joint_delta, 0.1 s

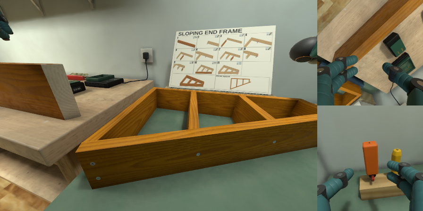R joints 96 61 -117 47 -123 98 31, 498 -689 205, -36 -91 -21, -93 37 -1, 59, tips 0 -38 145, 12 38 146, -12 38 147. L joints 129 97 -100 113 -81 75 70, 481 353 291, 35 1 -94, 81 49 31, 44, tips 0 31 145, 12 -30 147, -12 -30 147. Torso joints 457. Base. Head 0 25. Camera 199 0 235, 91 0 -42, 0 -100 0

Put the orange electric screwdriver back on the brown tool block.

R535489503520502544494501t500500500i500500500m500500500 L500500500500500500500499t500500500i500500500m500500500 B500500500
